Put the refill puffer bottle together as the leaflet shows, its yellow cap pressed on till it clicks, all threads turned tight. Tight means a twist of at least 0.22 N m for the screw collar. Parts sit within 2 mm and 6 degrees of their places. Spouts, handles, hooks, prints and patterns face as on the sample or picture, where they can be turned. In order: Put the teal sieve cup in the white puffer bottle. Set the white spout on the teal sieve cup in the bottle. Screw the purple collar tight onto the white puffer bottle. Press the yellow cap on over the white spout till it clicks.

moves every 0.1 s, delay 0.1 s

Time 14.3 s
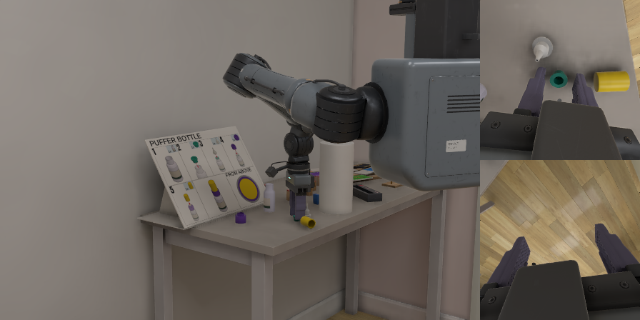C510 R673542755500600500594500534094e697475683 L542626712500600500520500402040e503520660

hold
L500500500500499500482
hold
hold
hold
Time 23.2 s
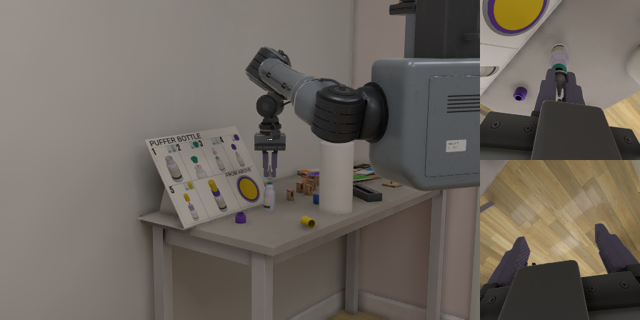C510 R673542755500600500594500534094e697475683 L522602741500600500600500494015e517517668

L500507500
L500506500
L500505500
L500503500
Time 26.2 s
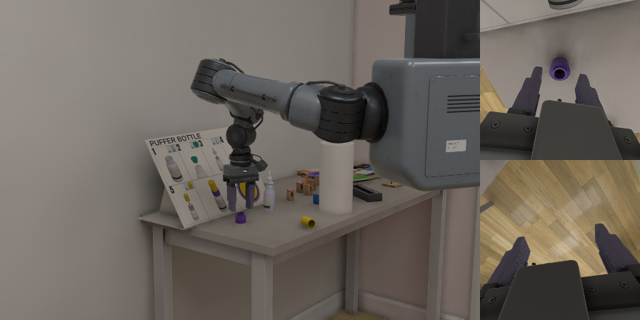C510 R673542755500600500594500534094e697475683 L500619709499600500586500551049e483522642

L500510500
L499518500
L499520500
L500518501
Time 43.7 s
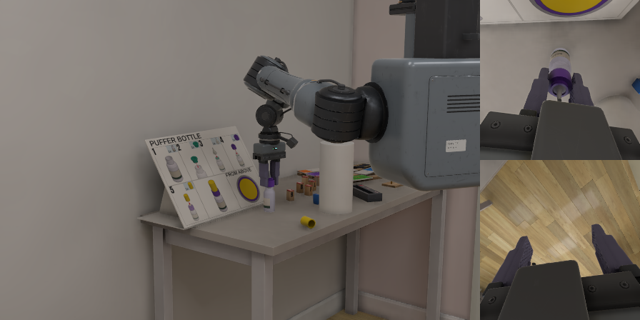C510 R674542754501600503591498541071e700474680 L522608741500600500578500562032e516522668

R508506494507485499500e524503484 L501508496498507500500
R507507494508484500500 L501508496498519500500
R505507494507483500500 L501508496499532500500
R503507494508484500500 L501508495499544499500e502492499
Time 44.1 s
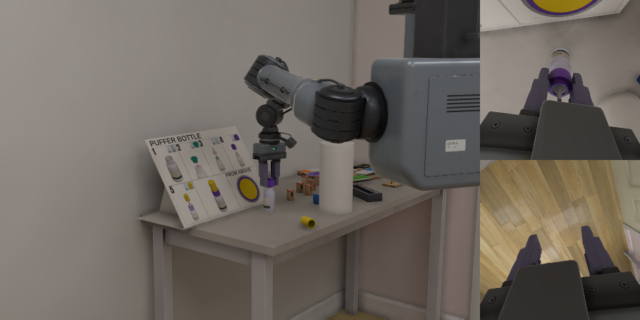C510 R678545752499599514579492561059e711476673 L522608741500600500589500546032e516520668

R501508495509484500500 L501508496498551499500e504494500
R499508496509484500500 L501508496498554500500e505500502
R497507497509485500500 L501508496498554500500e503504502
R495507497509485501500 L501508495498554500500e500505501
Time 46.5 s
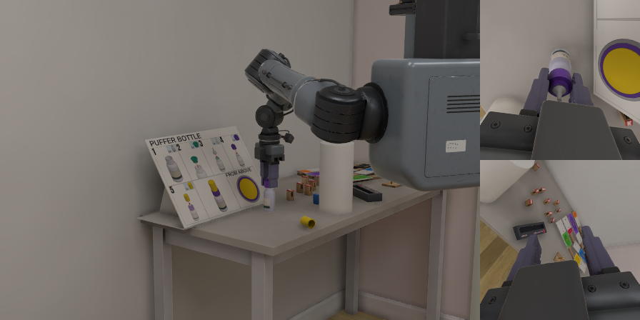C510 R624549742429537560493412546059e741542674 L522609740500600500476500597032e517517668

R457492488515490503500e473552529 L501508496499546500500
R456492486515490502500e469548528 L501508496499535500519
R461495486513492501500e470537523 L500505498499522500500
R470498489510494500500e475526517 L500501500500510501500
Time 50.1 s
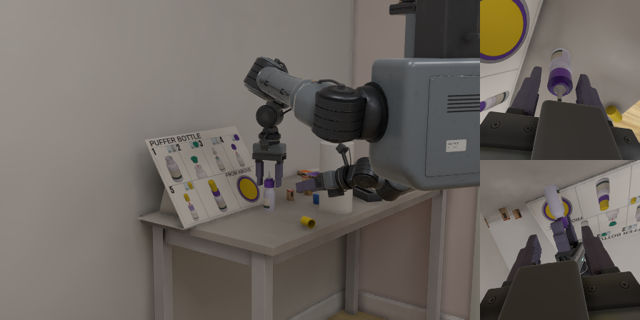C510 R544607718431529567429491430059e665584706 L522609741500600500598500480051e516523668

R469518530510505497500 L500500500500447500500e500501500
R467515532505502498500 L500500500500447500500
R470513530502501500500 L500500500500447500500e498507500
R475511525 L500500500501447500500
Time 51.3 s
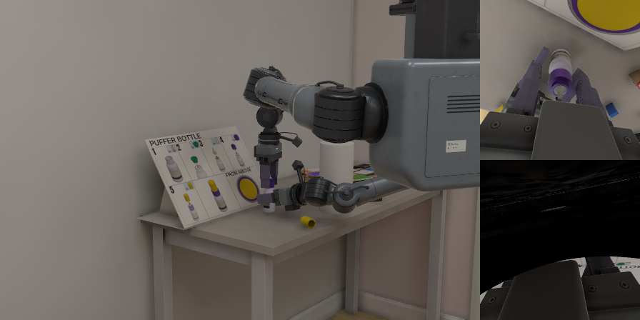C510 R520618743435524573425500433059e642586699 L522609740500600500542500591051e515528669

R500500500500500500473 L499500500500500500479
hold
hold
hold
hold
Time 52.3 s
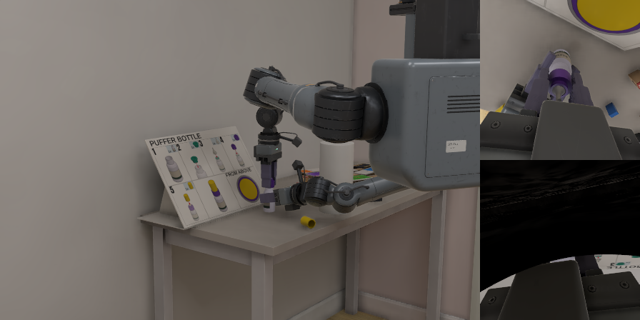C510 R520618743435524572425500433035e642586699 L522609741500600500544500590031e515528669

L500500500500520500500e500492499
L500500500500533500500e502485499
L500500500500544500500
L500500500500549500500
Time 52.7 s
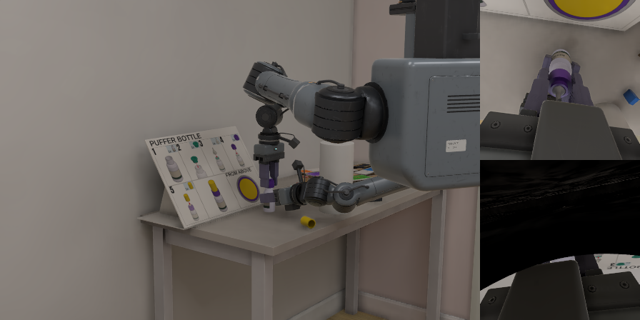C510 R520618743435524572425500433035e642586699 L522609741500600500580500561031e516524669

L500500499500551500500
L500500499499551500500
L500500499499551500500
R501500500500500500500 L500500500499551500500
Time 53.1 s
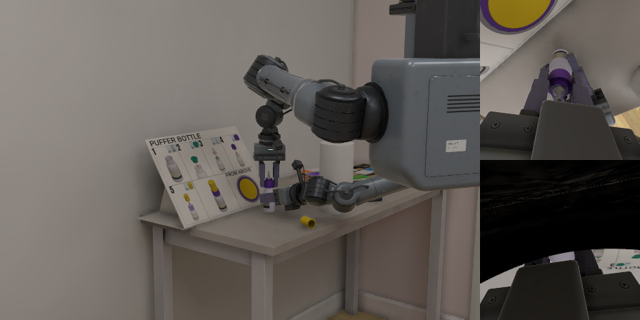C510 R520618743435524572425500433035e642586699 L522609741500600501599500486031e516520668

L500500499499550500500
L500500499499550500500e503495500
L500500499499551500500e501500500
L499500499499551500500e501502501
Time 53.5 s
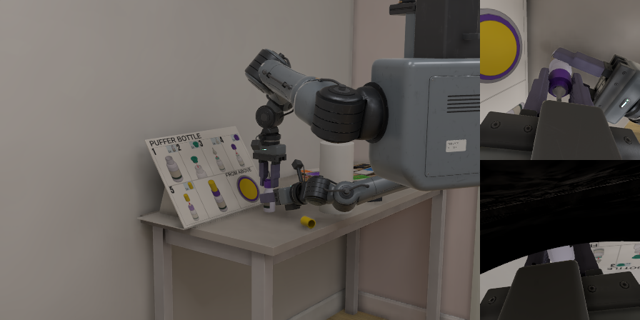C510 R520618743435525572425500433035e642586700 L522609741500600501561500421031e517518668

L499500499499550500500
L499500500499550501500e502499500
L499501499499551501500e502502501
L499501499499551500500e501503501
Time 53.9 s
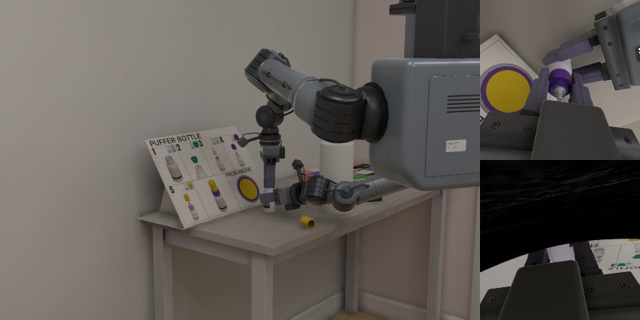C510 R520618743435525572425499433035e642586700 L522609741500600501477501403031e517518668

L499500499499551501500e502503502
L499500499499551501500
L499501499499551501500e504500502
L499500500499550501500e504501502
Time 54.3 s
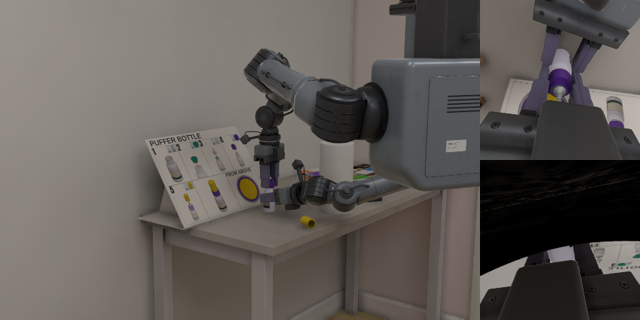C510 R520618743435525572425499433035e642587699 L522609740501600501415501447031e516518667

L499500500499550501500e504501502
L499500500499551502500e504501502
L499501500499551502500e504502502
L499501500499551502500e504501502
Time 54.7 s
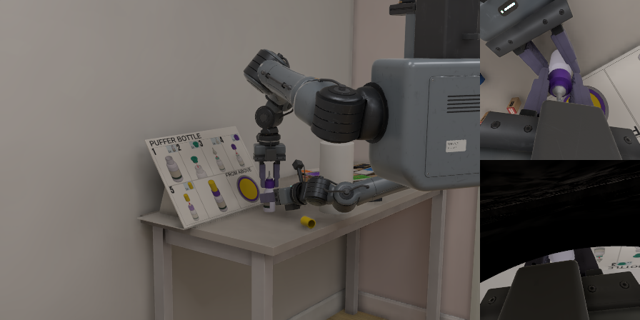C510 R520618743435524572425499433035e642586699 L522609741501600501401501512031e516518668

L499500500499551502500e503501501
L499500500500551501500e502501501
L499500500500551501500e502500501
L499500500500551502500
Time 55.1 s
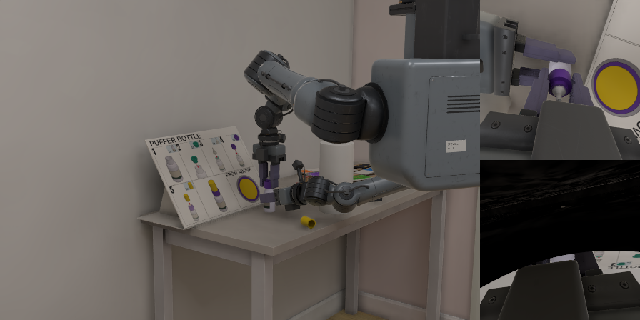C510 R520618743435524572425499433035e642586699 L522609740501600500438500579031e516518668

L500501500500551502500e503499501
L500501500500551501500
R500500500 L500500500500550501500
L500500500500542501500
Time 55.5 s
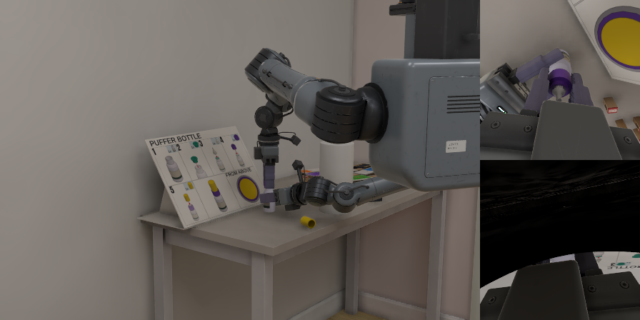C510 R520618743435524572425500433035e642586700 L522609741501600500511499599031e517516668

L500500500500531501511
L500500500500518501500
hold
hold
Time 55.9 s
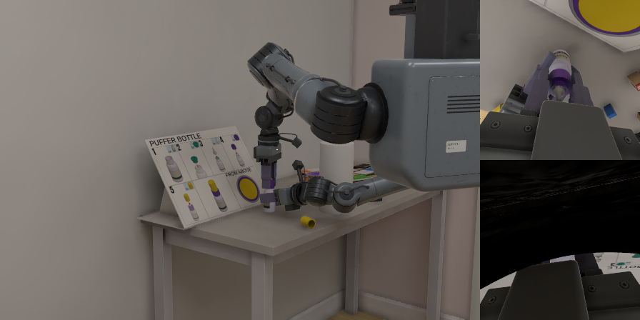C510 R520618743435524572425500433035e642586700 L522609741500600501541499591038e519514667

hold
hold
hold
L500500500500491500500
L500500500500479500500
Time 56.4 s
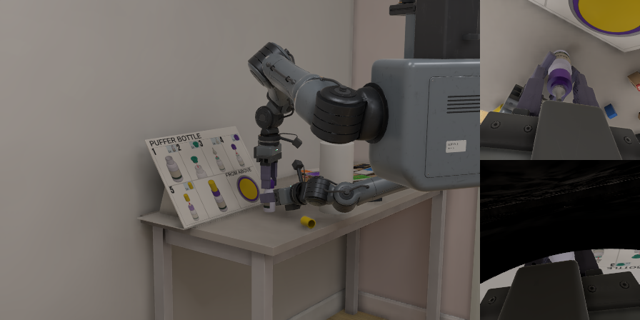C510 R520618743435524572426500433035e642586700 L522609740500600500539500592042e519514667

L500500500500466500500
L500500500500455500500
L500501500500449500500
L500500500500448500500
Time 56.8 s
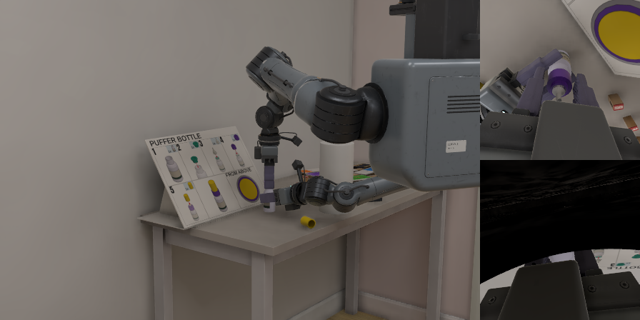C510 R520618743435524572425500433035e642586700 L522609740500600500482500598042e517519668

L500500500500448500500
L500500500500448500500
L500501500500457500500
L500500500500469500500e499502500
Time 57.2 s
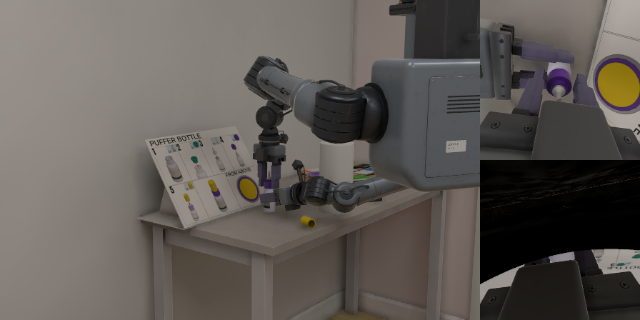C510 R520618743435524572425500433035e642586700 L522609740500600500418500557042e516523669

L500500500500482500500
hold
L500500500500499500500
L500500500500500500487
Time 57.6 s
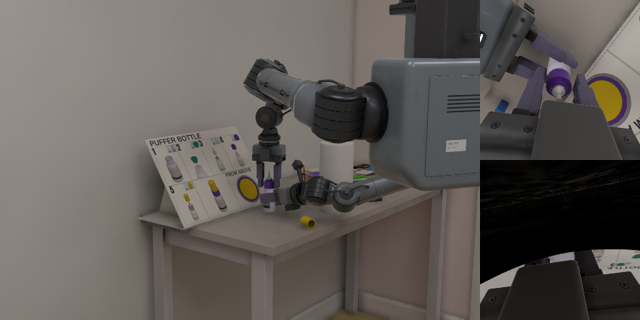C510 R520618743435524572425500433035e642586700 L522609741500600500407500536042e516523669

hold
hold
hold
hold
L499500500500500500497
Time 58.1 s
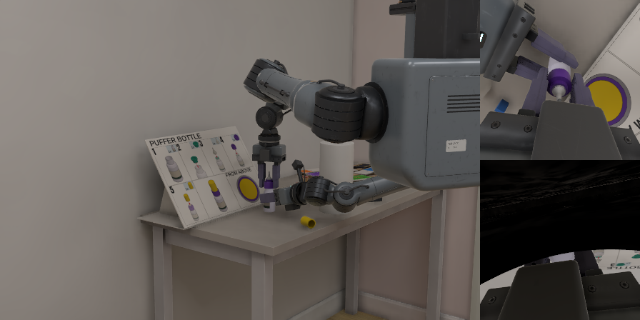C510 R520618743435524572425500433035e642586700 L522610740500600500407500537031e516523669

L499500500500501500500
L500500500500517500500
L500500500500536500500
L500500500500546500500
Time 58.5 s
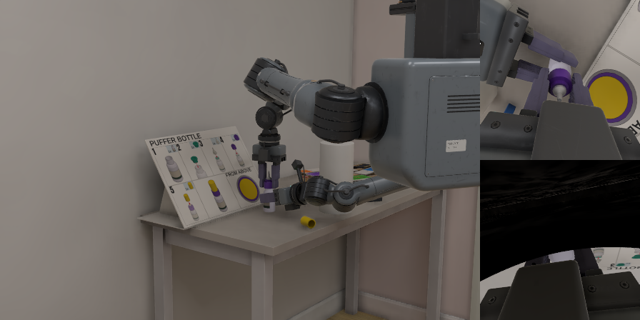C510 R520618743436525572425500433035e642586700 L522610741500600500420500560031e516522669

L499500500500547500500
L499500499500532500500
L500500500500514500506
L500500500500505500500
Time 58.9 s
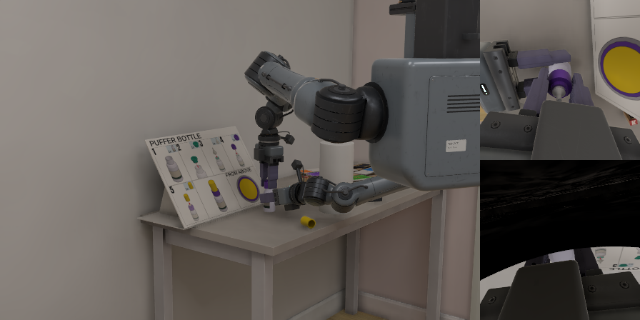C510 R520618744437525574424500435035e641586699 L522610741500600500454500589032e517519668

hold
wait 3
R499500499500497501515 L500500500500502500513
hold
R500500499
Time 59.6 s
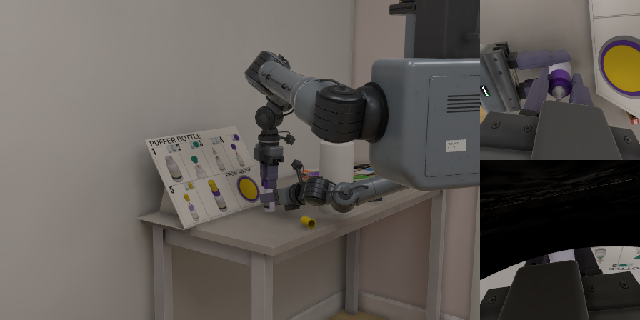C510 R520618743437525573424500435035e641586699 L522610740500600500454500589032e517519668

hold
L501500500500502500500
hold
R502498497 L500497500500499500500
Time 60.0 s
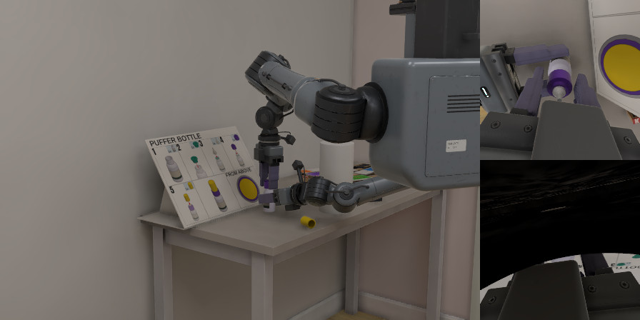C510 R520618743435524572425500433050e642586699 L522610741500600500456500590045e517519668

R509496490 L499492499499495500500
R518494481 L500487499498491500500
R526491472 L501481499497486501500
R531488465 L501475499496482502500
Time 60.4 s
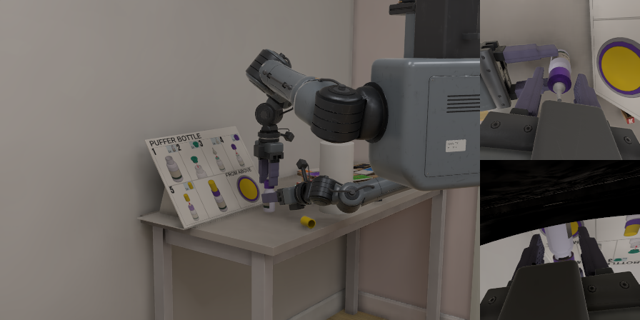C510 R527615735435524572426500433050e649586702 L522604740499600497444502583045e520517669

R533487463 L500471499496482502500
R535488463 L502472495496482501500e517487502
R537489464500498500500 L507482485496482501500e501480494
R539490467500495500500 L513494476496482501500e488480489
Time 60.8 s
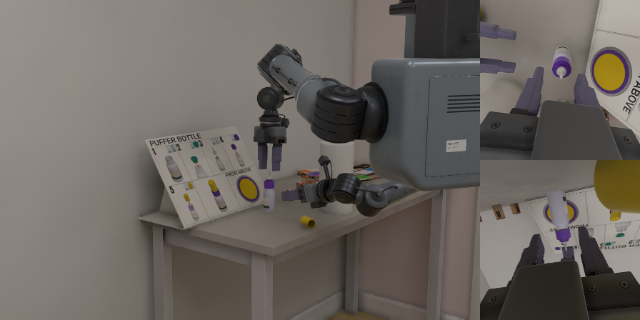C510 R541610720434524571426499432050e657583706 L523593738499600492425505566045e525511669

R543491472501493500500 L516504472496482501500e483485488
R546493477501492500500 L517509471496482501500e482490489
R549495483500492500500 L517510471496481501500e484493491
R549496488500492500500 L516510471496481501500e484496491
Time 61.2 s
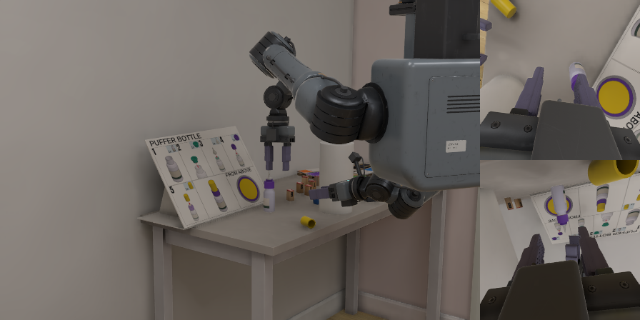C510 R560607709427524564434500424050e675578709 L530595726500599486410506542045e517506664

R548497492500491500500 L516510471496482501500e485499492
R543498494500491500500 L516511471496482501500e487499493
R533499496500493500500e550480489 L517513473496482501500
R520500497500496500500e536492487 L515515474496481501500
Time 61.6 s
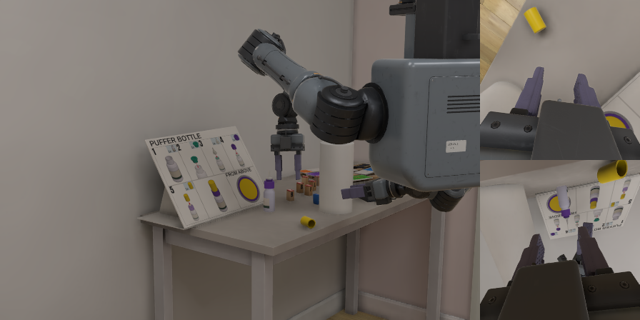C510 R581606705419525554444500417050e700568706 L537600713503598480401506515045e510506660

R508501498500498500500 L514518474496481501500
R501500500 L513521477496482501500
L512523480495482501500
L511523483495482501500
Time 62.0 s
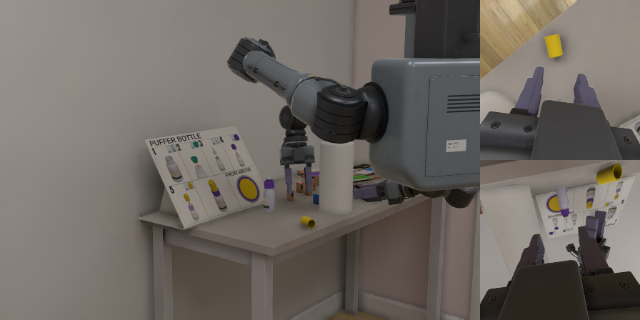C510 R584606705418525552447500415050e704567705 L543609702507597476401504486045e504514659

L509521486496482501500
L506518489497483501500
L504513493497487501500
L503508497498491501500
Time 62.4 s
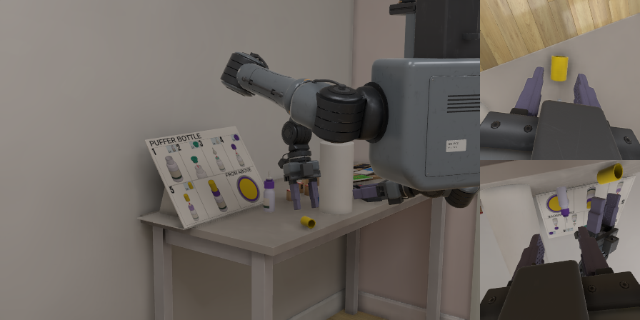C510 R584606705418525552447500415050e704567705 L547617697513595473408501461045e500521659

L502504499
hold
hold
L499506499
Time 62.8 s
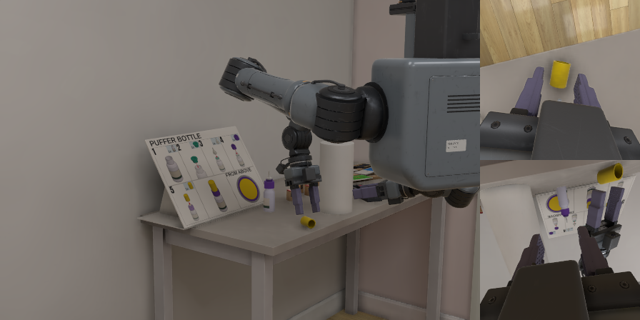C510 R584606705418525552447500415050e704567705 L548619696514595472410500456045e500522659

L499512498
L499514498
L500513499
L500512500
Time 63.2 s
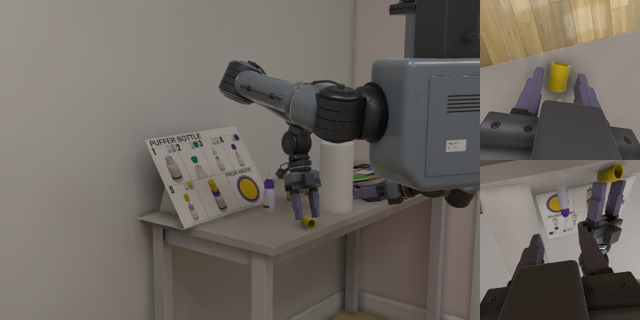C510 R584606705418525552447500415050e704567705 L547624695513595472410500456045e500525660

L500511501
L500506501
hold
hold
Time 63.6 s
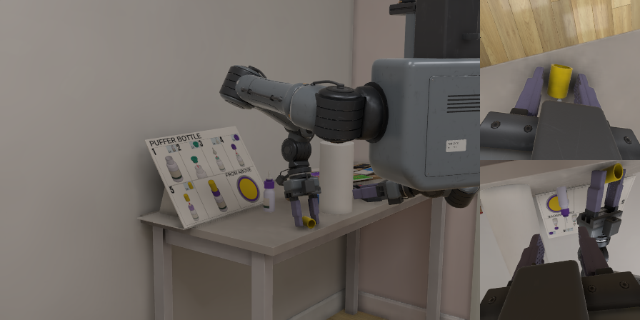C510 R584606705418525552447500415050e704567705 L547627696514595472410500456045e500527660

L500500500500500500477
hold
hold
hold
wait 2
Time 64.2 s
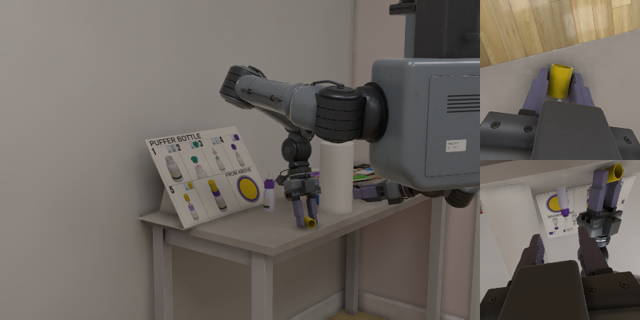C510 R584606705418525552447500415050e704567705 L547627696514595472410500456027e501527660

hold
hold
L500497500502500501492
L499493501505499503500
L497487504509498505500
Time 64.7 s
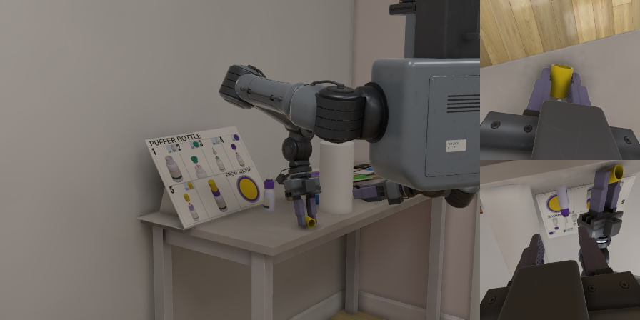C510 R584606705418525552447500415050e704567705 L547626696512596476411500455027e499526659

L496483508512498508500
L493480512514498509500e498478493
L492476516515498509500e499477493
L490474519515498510500
